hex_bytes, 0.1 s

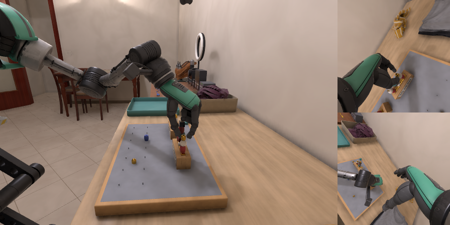R -19 -107 363, 0 100 0, 86 0 50, 96, tips 15 -12 123, 21 106 124, 4 106 125, -13 107 122, -28 104 102. L 42 194 413, 4 100 7, -94 1 35, 7, tips 15 -31 125, 16 -61 126, 7 -45 63, -10 -43 56, -22 -42 51. Camera 319, 0 32 95, 100 -1 0

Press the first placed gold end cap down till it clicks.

8008008008008008000008008008008008008008008008008008008008008008008038027E8803856802EC08008008008008008008007F382880080D80D80080D80D
